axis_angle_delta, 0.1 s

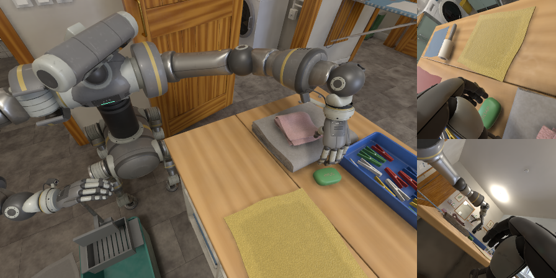R 600 -76 26, 19 78 -60, 14 59 80, 45, tips 12 11 104, 18 68 105, 3 68 105, -11 69 102, -23 70 92. L 788 517 107, -22 24 -95, -84 45 30, 69, tips 12 2 105, 18 -80 105, 3 -80 105, -11 -81 103, -24 -82 89. Camera 982 64 563, -60 30 -74, 44 90 0

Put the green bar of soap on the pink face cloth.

right position: 0.0 0.0 0.0; gripper: 4.5; thumb: 0.0 0.1 0.0; index: 0.0 -0.1 0.0; middle: 0.0 0.0 0.0; ring: 0.0 0.0 0.0; little: 0.0 0.0 0.0
left position: 1.3 1.0 -0.5; rotation: -0.15 -0.78 0.61 8.2; gripper: 6.9; thumb: 0.0 0.0 0.0; index: 0.0 0.0 0.0; middle: 0.0 0.0 0.0; ring: 0.0 0.0 0.0; little: 0.0 0.0 0.1
